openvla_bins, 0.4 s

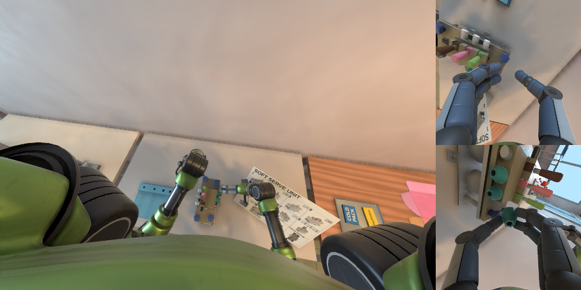R 36 233 785, -86 12 50, -51 -13 -85, 15, tips 0 -16 144, 12 18 147, -12 14 145. L -93 123 746, 0 51 86, -18 -85 50, 22, tips 0 20 146, 12 -19 146, -12 -19 147. Base. Camera 975, 0 -51 -86

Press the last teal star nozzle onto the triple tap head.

125 189 136 134 82 199 1 128 128 128 128 128 128 128 128 128 128 129 127 128 128 128 45 128 128 128 128 128 128 128 128 128 128 128 128
